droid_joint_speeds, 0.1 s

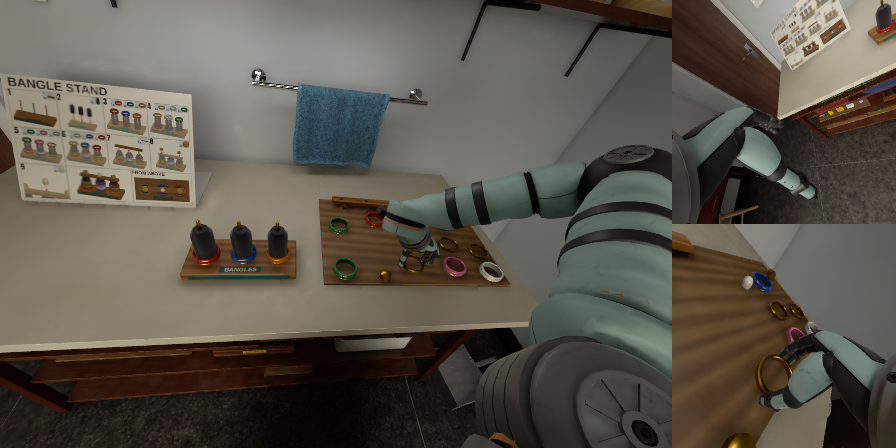R joints 105 101 -124 118 -145 100 -57, 376 -518 46, 5 -3 -100, -33 -94 1, 52, tips 12 7 105, 18 70 105, 4 72 105. L joints -24 84 79 131 134 -112 69, 337 399 307, 0 0 -100, -100 0 0, 81, tips 13 10 103, 18 -89 104, 3 -90 105. Torso joints 162. Base. Head -37 31. Camera 187 -55 522, 55 -51 -66, -58 -80 14

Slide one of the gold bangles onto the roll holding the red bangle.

[0.24, -0.37, 0.21, 0.07, 0.10, 0.48, -0.11, 0.54, 0.000, 0.000, 0.000, 0.000, 0.000, 0.000, 0.000, 0.000, 0.000, 0.00, 0.00, 0.00, 0.00, 0.00, 0.00, 0.00, 0.00, 0.000, 0.000, 0.000, 0.000, 0.000, 0.000, 0.000, 0.000, 0.000, 0.000, 0.000, 0.000, 0.00, 0.00, 0.00]
